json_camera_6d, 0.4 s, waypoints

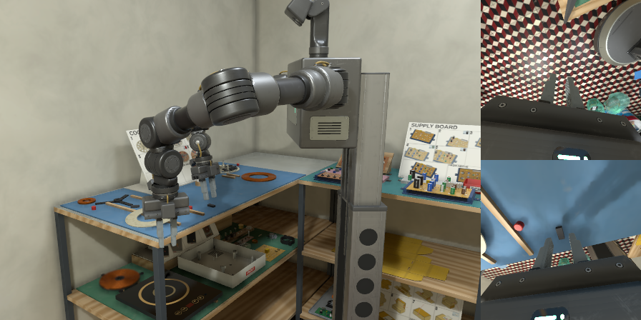R -116 136 1456, 17 98 7, 63 -16 76, 32. L -187 209 977, 1 98 20, 94 -7 33, 20. Base. Camera 1312, -1 -98 -20
{"right": {"position": [-0.116, 0.136, 1.456], "rotation": [-0.760, 0.084, 0.644, 0.627, -0.162, 0.762], "gripper": 0.032}, "left": {"position": [-0.187, 0.209, 0.977], "rotation": [-0.341, -0.187, 0.921, 0.940, -0.073, 0.333], "gripper": 0.020}, "base": [0.000, 0.000, 0.000]}

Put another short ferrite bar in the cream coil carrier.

{"right": {"position": [-0.112, 0.158, 1.456], "rotation": [-0.766, 0.086, 0.637, 0.620, -0.164, 0.767], "gripper": 0.032}, "left": {"position": [-0.187, 0.209, 0.977], "rotation": [-0.341, -0.187, 0.921, 0.940, -0.074, 0.333], "gripper": 0.020}, "base": [0.000, 0.000, 0.000]}
